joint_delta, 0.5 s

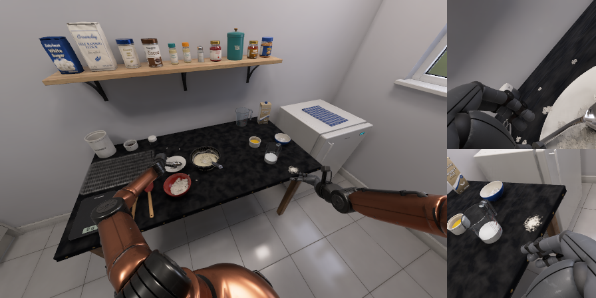R joints 11 34 8 115 -46 -15 97, 562 -89 239, 25 87 -43, 80 -44 -41, 81, tips 13 -10 103, 18 89 104, 3 90 105, -11 90 102. L joints 81 87 77 66 16 -31 -106, 525 675 47, 33 28 -90, -65 -62 -44, 23, tips 12 -21 104, 20 -57 105, 5 -57 105, -8 -34 55. Torso joints 143. Camera 57 35 760, 68 31 -66, 41 -91 0

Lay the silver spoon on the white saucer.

R500498501501500501500500 L582447534633526497488529t500519500i500481500m500481500r500500500
